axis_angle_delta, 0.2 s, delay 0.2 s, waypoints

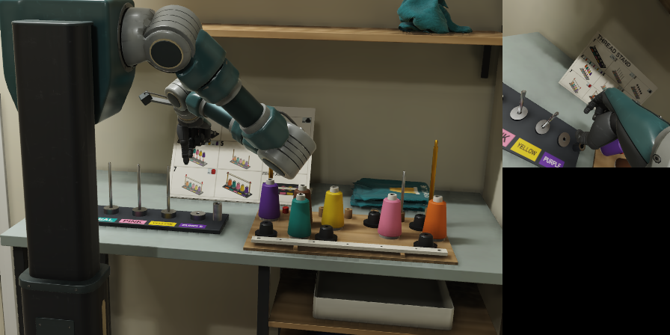R 480 -99 183, 7 2 -100, 100 1 7, 22, tips 15 21 125, 16 73 126, 6 44 75, -10 41 66, -21 40 59. Base. Camera -1160 -483 602, 96 13 -26, 14 -99 2

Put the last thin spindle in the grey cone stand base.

position: 0.9 -9.9 0.7; rotation: 0.07 0.01 -1.00 7.2; gripper: 2.2; thumb: 0.0 0.0 0.0; index: 0.0 0.1 0.0; middle: 0.0 -0.1 0.0; little: 0.0 0.0 0.0
base: 0.0 0.0 0.0
